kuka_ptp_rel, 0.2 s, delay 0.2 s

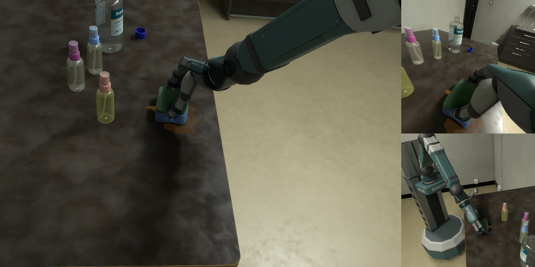R joints 14 40 101 -5 43, 699 -119 24, 32 34 -88, 69 -72 -3, 67, tips 16 4 124, 21 86 125, 4 87 125. Torso joints 473. Camera 238 448 621, 40 -61 -68, -76 -64 12

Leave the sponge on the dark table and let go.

PTP_REL {A1 -1.14, A2 -0.94, A3 1.88, A4 -1.22, A5 -0.27}
GRIP(52.3)
